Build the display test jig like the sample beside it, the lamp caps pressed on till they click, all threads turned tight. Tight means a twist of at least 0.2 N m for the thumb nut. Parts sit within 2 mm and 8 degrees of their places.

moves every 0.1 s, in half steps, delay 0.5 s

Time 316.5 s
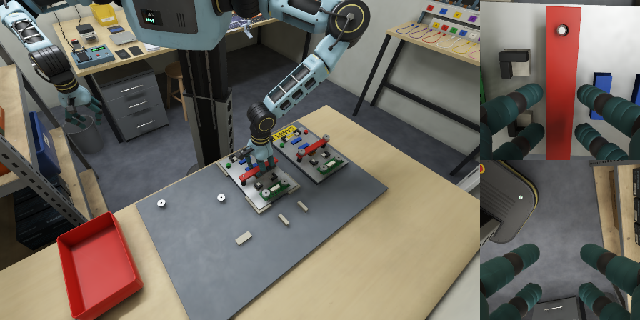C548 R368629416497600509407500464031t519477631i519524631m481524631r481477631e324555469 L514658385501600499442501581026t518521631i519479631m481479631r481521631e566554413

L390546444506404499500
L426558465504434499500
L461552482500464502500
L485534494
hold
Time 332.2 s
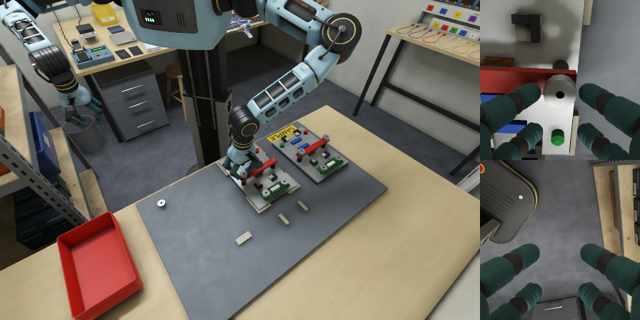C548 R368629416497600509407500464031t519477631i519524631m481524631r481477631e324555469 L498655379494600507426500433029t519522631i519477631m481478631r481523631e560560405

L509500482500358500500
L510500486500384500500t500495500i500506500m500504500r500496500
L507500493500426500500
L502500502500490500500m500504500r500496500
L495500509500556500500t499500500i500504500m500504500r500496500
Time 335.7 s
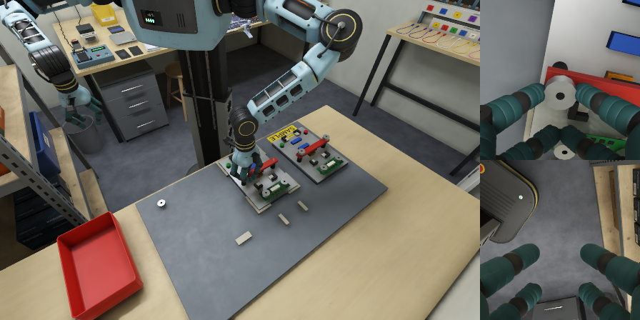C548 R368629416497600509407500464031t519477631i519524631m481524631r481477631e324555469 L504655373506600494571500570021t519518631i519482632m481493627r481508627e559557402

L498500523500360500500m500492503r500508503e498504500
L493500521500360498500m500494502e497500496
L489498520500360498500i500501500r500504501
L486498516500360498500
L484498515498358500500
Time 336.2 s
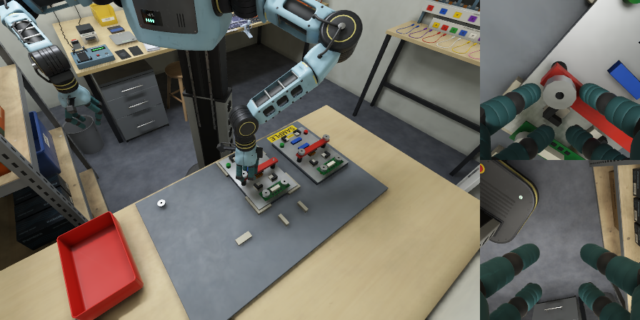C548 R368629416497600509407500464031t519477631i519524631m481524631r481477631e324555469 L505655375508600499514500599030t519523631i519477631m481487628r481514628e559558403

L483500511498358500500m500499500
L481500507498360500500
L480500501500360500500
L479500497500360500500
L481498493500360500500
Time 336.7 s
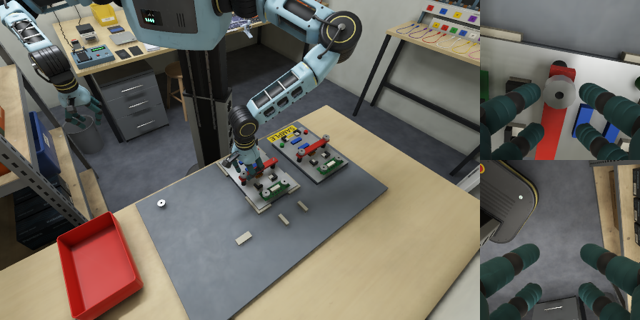C548 R368629416497600509407500464031t519477631i519524631m481524631r481477631e324555469 L504655379506600507423500564029t519522631i519477631m481479631r481522631e559559403

L482498491500360500500
L486498488498360500500e500502502
L490500485498358500500
L493500483500358500500
L497500480500358500500
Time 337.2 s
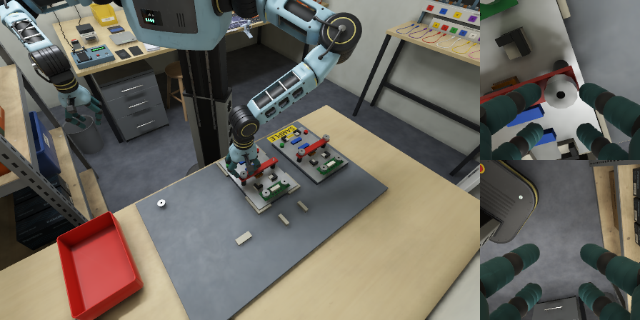C548 R368629416497600509407500464031t519477631i519524631m481524631r481477631e324555469 L500655380497600508405500468029t519522631i519478631m481478631r481522631e560560405

L501500482500360500500
L505498483498360500500
L510498484498360500500e500500500
L510500488500384500500t499494499i500506499m500504500r500496500
L507500493500426500500
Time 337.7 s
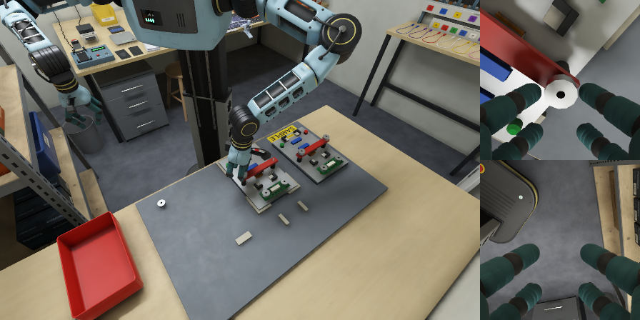C548 R368629416497600509407500464031t519477631i519524631m481524631r481477631e324555469 L497655377492600502478500402029t519522631i519478631m481478631r481522631e560561406

L504502497t500494500i500506500
Lt500501500i500501500m500504500r500496500
Lt500498499i500503499m500502499r500498499
Lt500495498i500509497m500507498r500493498
Lt500491497i500513495m500510496r500489496
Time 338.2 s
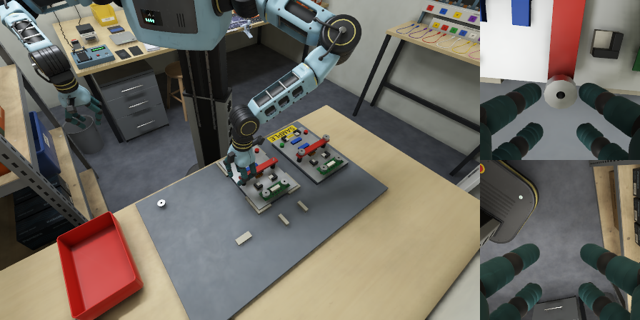C548 R368629416497600509407500464031t519477631i519524631m481524631r481477631e324555469 L498655373494600494570500428027t519522631i519478631m481478631r481522631e560561406

Lt500491497m500510496
L500498502500508500500t500491497i500513495m500508497r500492497
L495498507500546500500m500504499r500496499
L492498513500588500500
L491500518500620500500r500499500
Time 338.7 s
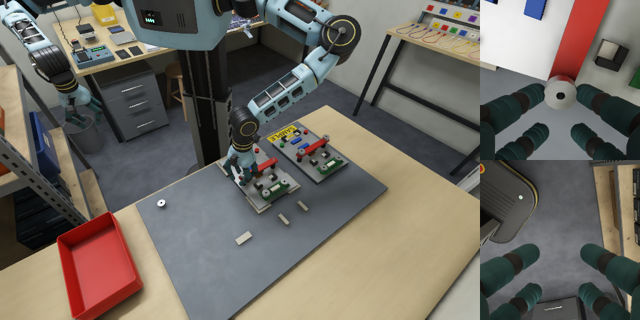C548 R368629416497600509407500464031t519477631i519524631m481524631r481477631e324555469 L498655372495600493580500440021t518519631i519482631m481484630r481517630e560562406

L493500521500634500500
L498498523500640500500
L500498524500642500500
L505498521500642502500
L507500521502640502500
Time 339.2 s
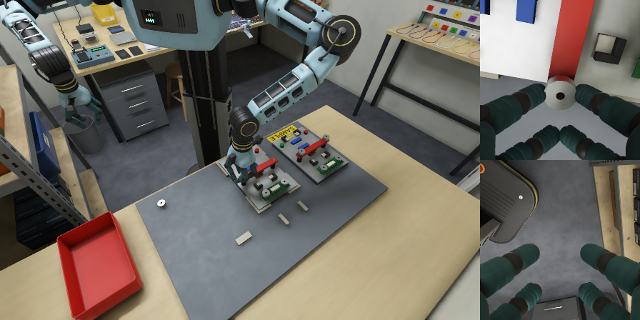C548 R368629416497600509407500464031t519477631i519524631m481524631r481477631e324555469 L498655373494600494565500424019t519518630i519483631m481493627r481507627e560562406

L513500518502640500500e494492489
L515498516500640500500
L518498513500642500500
L520498509500642500500
L521500505500642500500
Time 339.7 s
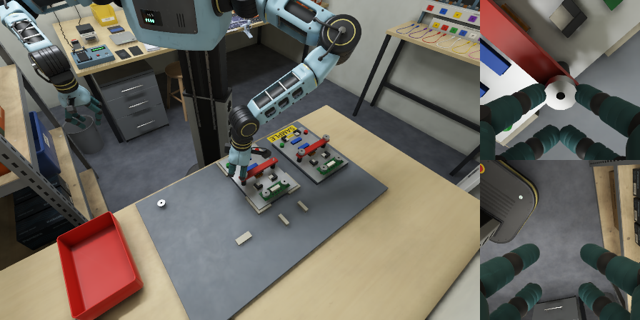C548 R368629416497600509407500464031t519477631i519524631m481524631r481477631e324555469 L497655377492600501481500402019t519518630i519483631m481493627r481507627e560561405

L520498501500640500500
L520498497502640500500
L519498493502640500500
L517500489502642500500
L514498486500642500500
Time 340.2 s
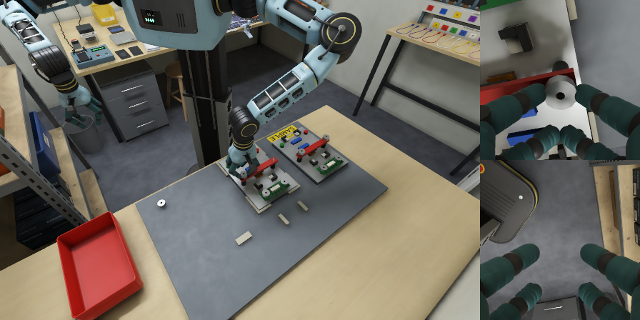C548 R368629416497600509407500464031t519477631i519524631m481524631r481477631e324555469 L500655380498600508403500475019t519518630i519483631m481493627r481507627e559560404

L510498484500640500500e497492492
L505500483500640500500e496490490
L501500482500640500500
L497498482500642500500
L493498483502642500500
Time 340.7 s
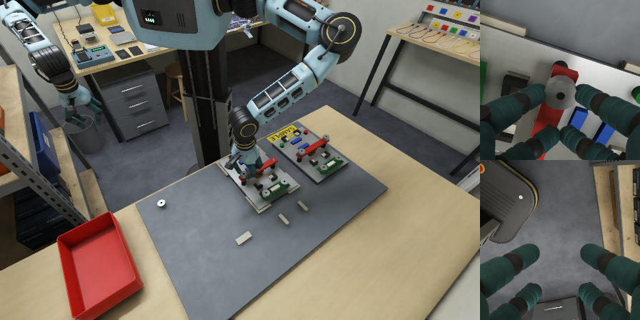C548 R368629416497600509407500464031t519477631i519524631m481524631r481477631e324555469 L504655379506600506428500569019t519518630i519483631m481493627r481507627e559559404

L492498485502634500500t500494499i500510497
L493498491500596500500t500498500i500504499m500501500
L495496497500544500500t500501500i500499500m500499500r500501500
L503496506500474500500t500503499i500497499m500497500r500503500
L508498513500416500500t500504499i500496499m500495500r500505500
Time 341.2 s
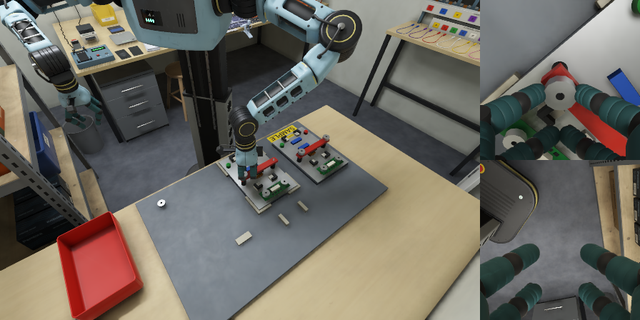C548 R368629416497600509407500464031t519477631i519524631m481524631r481477631e324555469 L505655375509600498521500598019t519518630i519482631m481493627r481507627e559558402

L509498517500380500500i500497500m500496500
L507500521498366500500t500501500i500498500m500493501r500507501
L503500522498360500500m500493502r500507502
L499500522498360500500t500500501m500492503r500508503e500500500
L497498521500360500500m500493503r500507503
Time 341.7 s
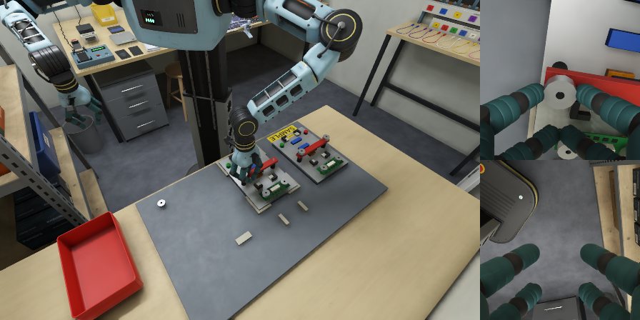C548 R368629416497600509407500464031t519477631i519524631m481524631r481477631e324555469 L504655373506600494569500572023t519519631i519481631m481492627r481508627e559557402

L493498519500360500500i500500501m500495502
L489500518500358500500m500496501r500504501
L484500517500358498500
L482500513500360500500
L481498509500360500500
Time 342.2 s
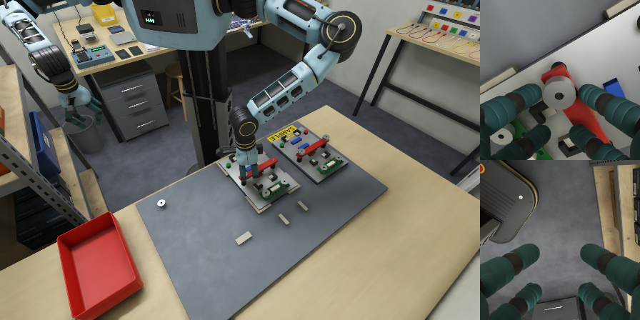C548 R368629416497600509407500464031t519477631i519524631m481524631r481477631e324555469 L505655377508600501484500599028t519522630i519478631m481484629r481517629e559559403

L480498503500360500500
L480498501500360500500
L481500495500360500500
L483500493500360500500e500500500
L486500488500360500500
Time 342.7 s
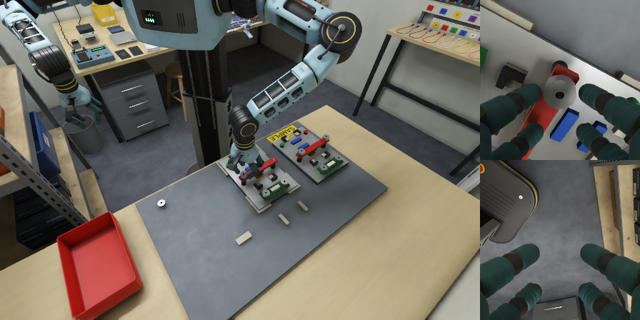C548 R368629416497600509407500464031t519477631i519524631m481524631r481477631e324555469 L503655380503600508407500537028t519522631i519478631m481478631r481522631e559559404

L488498486498358500500
L491498483498358498500
L493498483500358500500
L499500482500360500500
L503500483500360500500
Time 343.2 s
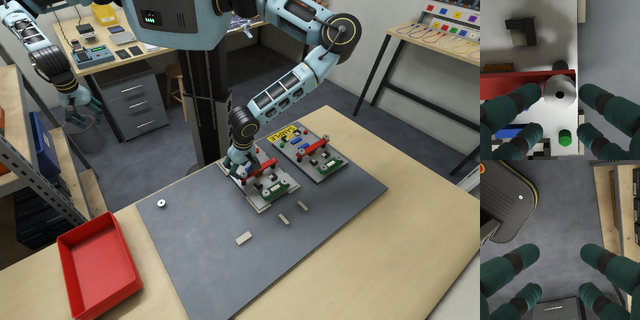C548 R368629416497600509407500464031t519477631i519524631m481524631r481477631e324555469 L498655380495600507419500441028t519522631i519478631m481478631r481522631e560560405

L507500483498360500500
L510500484498366500500t500495500i500506500m500504500r500495500
L509500491500404500500
L506500497500456500500t500495500i500506500m500505500
L499502506500526500500t500500499i500501500m500504500r500496500e499492494
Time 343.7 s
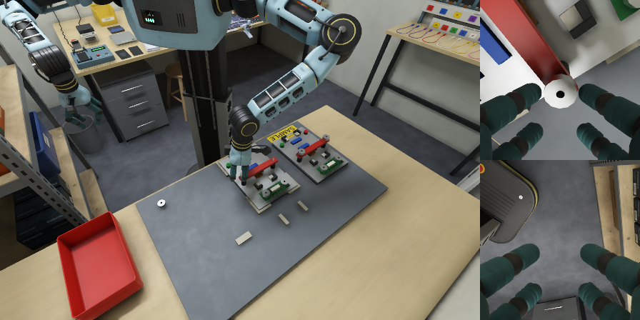C548 R368629416497600509407500464031t519477631i519524631m481524631r481477631e324555469 L497655376492600499509500400028t519522631i519478631m481478631r481522631e560561406

L492502511500584500500t500496499i500506498m500504499r500496499
L491500518500620500500t500493498i500511496m500507497r500492497
L493500519500634500500t500490497i500515494m500510496r500489496
L498500523500638500500t500491497r500491496
L499500522500640500500t500490497i500515495m500507498r500493498
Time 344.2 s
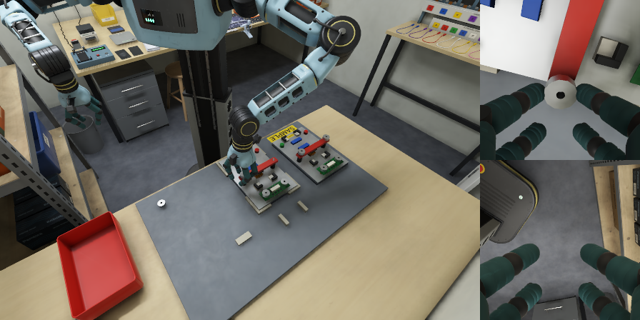C548 R368629416497600509407500464031t519477631i519524631m481524631r481477631e324555469 L498655372495600493577500437021t519519631i519481632m481481631r481518631e560562407

L503498522500642500500r500497499
L507498521502642500500
L513498520502640500500
L515500516502640502500
L518500513500640502500e497492492
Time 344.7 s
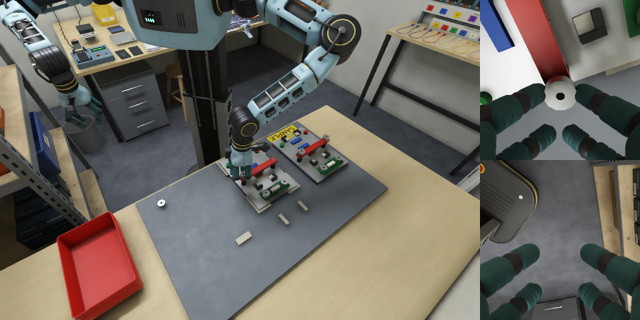C548 R368629416497600509407500464031t519477631i519524631m481524631r481477631e324555469 L497655375492600499512500401019t519518631i519482631m481491628r481508628e560561405

L520500509500642502500
L521498505500642500500
L520498501500642500500
L520500497500640500500t500492498m500501500r500499500
L519500493500640500500
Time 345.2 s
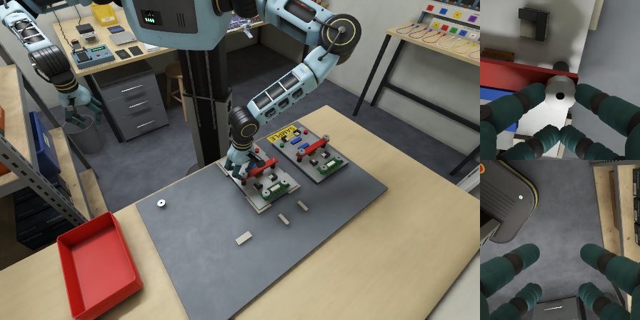C548 R368629416497600509407500464031t519477631i519524631m481524631r481477631e324555469 L498655379495600507422500438019t519518631i519482631m481493627r481507627e560561405

L517500489500640500500
L514500486500642500500i500513495m500499500r500501500
L510500484502642500500t500493497i500512495
L505498483500642498500t500494498i500511496m500498501r500502501e494494491
L501498482500640498500m500498501r500502501e494490489
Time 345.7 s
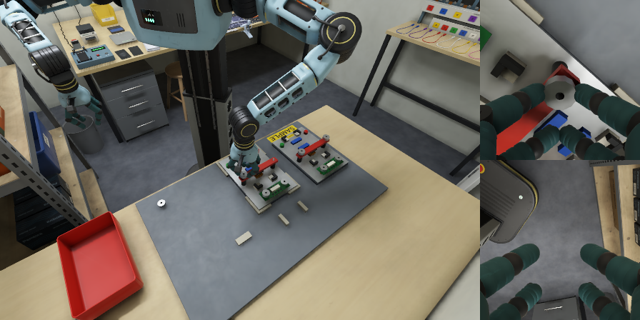C548 R368629416497600509407500464031t519477631i519524631m481524631r481477631e324555469 L503655380503600508406500535019t519517631i519482632m481493628r481507627e559559404

L497500482500640500500t500492497i500514495m500501499r500499499
L493500483500640500500t500491497i500515494m500503498r500497498
L492498485500634500500t500493498i500512496m500502499r500498499
L492498489500596500500t500498500i500504499m500500501r500500501
L495496495t500501500i500499500m500497501r500503501
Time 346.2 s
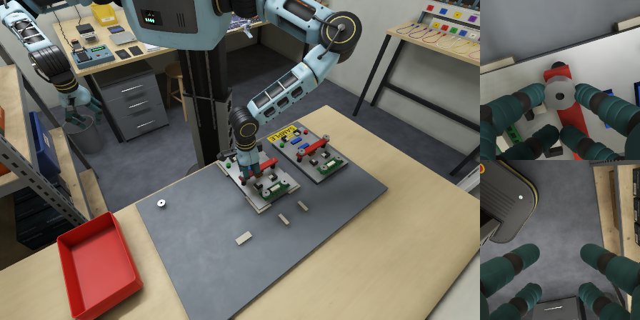C548 R368629416497600509407500464031t519477631i519524631m481524631r481477631e324555469 L505655377508600502481500598019t519518631i519482631m481492628r481508628e559559403

Lt500503500i500497500m500495501r500505501
L500498502500506500500t500505500i500495500m500493501r500507501
L500498502
Lt500502500m500494501r500506501
Li500499499m500494501r500507501
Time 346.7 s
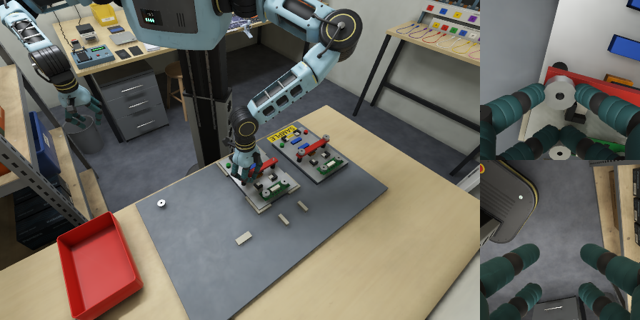C548 R368629416497600509407500464031t519477631i519524631m481524631r481477631e324555469 L504655373506600494569500573020t519518631i519482631m481492628r481507627e559557402

Lm500494502r500507502
L503500506500474500500m500495502
L508500511500432500500m500496501r500504501
L508500515500392500500
L509498519500370500500
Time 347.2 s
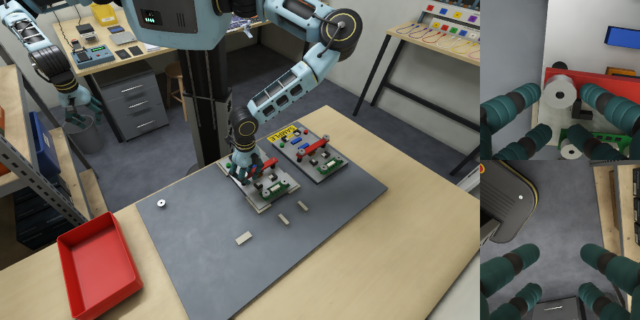C548 R368629416497600509407500464031t519477631i519524631m481524631r481477631e324555469 L504655373506600493575500566030t519523631i519477632m481485629r481514629e559557402

L505498521498362500500i500501500m500499500
L504500524500360498500
L498500523500360498500
L493500521500360500500e498502498
L489500520498360500500
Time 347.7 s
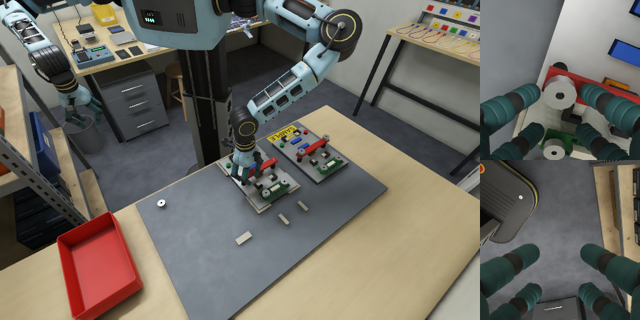C548 R368629416497600509407500464031t519477631i519524631m481524631r481477631e324555469 L505655374507600496551500586030t519523631i519477631m481479631r481521631e559558402

L486498516498360500500
L484498515500360500500
L481498511500360500500
L481500505500360500500
L480500501500360500500
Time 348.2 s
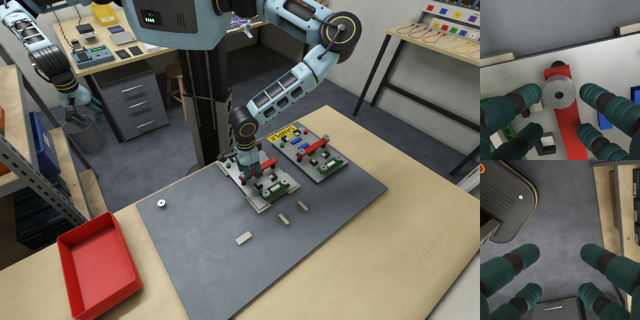C548 R368629416497600509407500464031t519477631i519524631m481524631r481477631e324555469 L505655378508600504454500589029t519523631i519478631m481478631r481522631e559559403

L481500497500360500500
L483498495500358500500
L484498490500358500500e500500500
L486500488500360500500
L489500483500360500500
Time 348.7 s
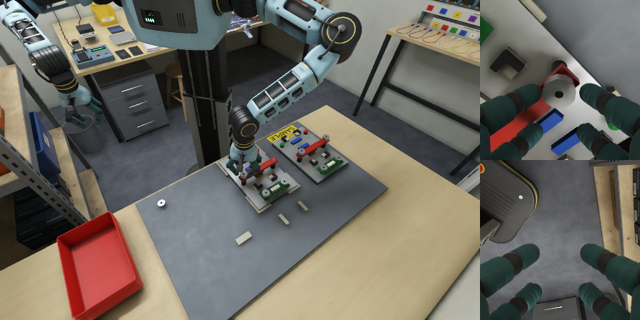C548 R368629416497600509407500464031t519477631i519524631m481524631r481477631e324555469 L501655381501600508400500508029t519523631i519478631m481478631r481522631e559560404

L493500483500360500500
L497498482500360498500
L501498482498360498500
L505498483498358500500
L510500484498358500500
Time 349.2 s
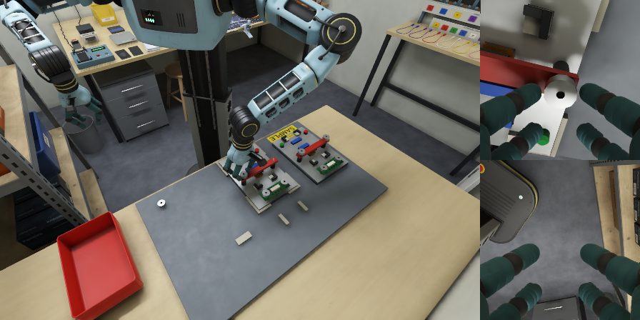C548 R368629416497600509407500464031t519477631i519524631m481524631r481477631e324555469 L498655379493600505441500419029t519523631i519478631m481478631r481522631e560560405

L510500488500384500500t500495500i500504500m500505500r500496500
L507502493500428500500
L500502500500490500500t500495500r500496500
L493502509500556500500t500496500i500504500m500504500r500496500e497494492
L490500516500604500500t500497499i500503499m500502499r500498499
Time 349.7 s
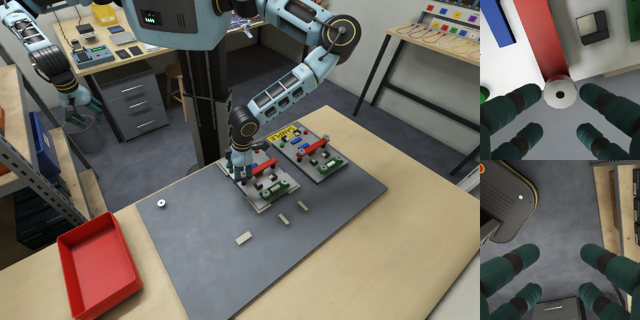C548 R368629416497600509407500464031t519477631i519524631m481524631r481477631e324555469 L497655374492600496538500408029t519523631i519478631m481478631r481522631e560561406

L491500520500630500500t500494498i500507498m500507498r500494498
L493500521500638500500t499491496i500512496m500511496r500490496
L498500523500640502500m500510496r500490496
L502498524502640502500t500490497i500513496m500508497r500492498
L506498523502640500500
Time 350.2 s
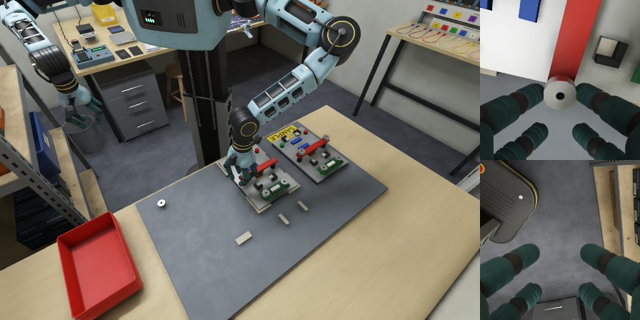C548 R368629416497600509407500464031t519477631i519524631m481524631r481477631e324555469 L498655373494600494571500429022t519519632i519481631m481483631r481518631e560562406

L509498521500642500500
L513498518500642500500
L517498516500642502500e497492492
L518498511500640500500e496490490
L519500507500640500500
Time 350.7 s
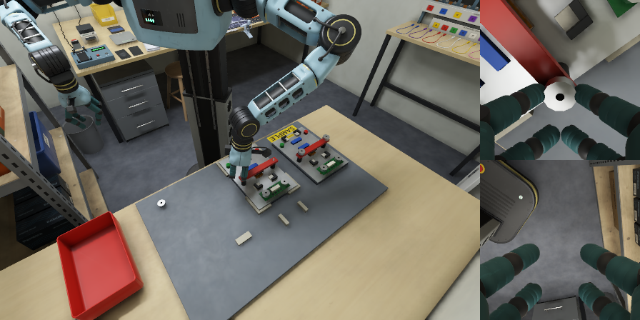C548 R369629416497600509407500464031t519477631i519524631m481524631r481477631e324555469 L497656377492600501481500402019t519517631i519482631m481493627r481508627e560561405

L521500505500640500500
L522498501502640500500
L519498495502640500500t499492497m500501499r500499499
L519500491502642500500
L516500487500642500500
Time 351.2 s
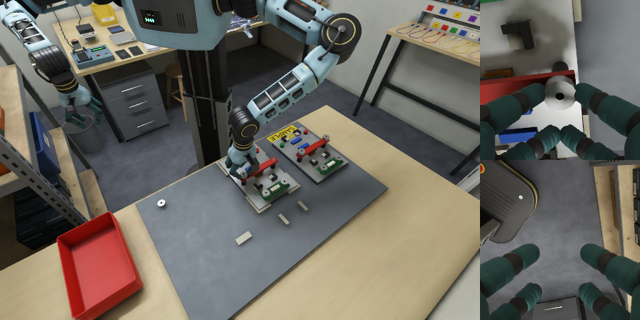C548 R368629416497600509407500464031t519477631i519524631m481524631r481477631e324555469 L499655380497600508406500465019t519517631i519482631m481493627r481507628e559560404

L512498486500642500500
L509498482500640500500
L505498481500640500500e494492491
L501500482500640500500
L497498482500640500500
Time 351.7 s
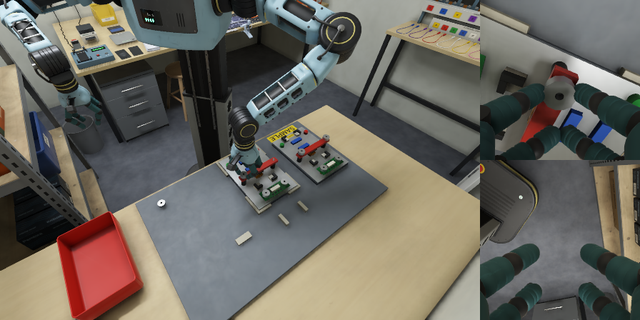C548 R368629416497600509407500464031t519477631i519524631m481524631r481477631e324555469 L504656379505600507421500561019t519517631i519482631m481493627r481507627e559559403

L493500483500642500500
L492500487500616500500
L495498493500574500500
hold
hold
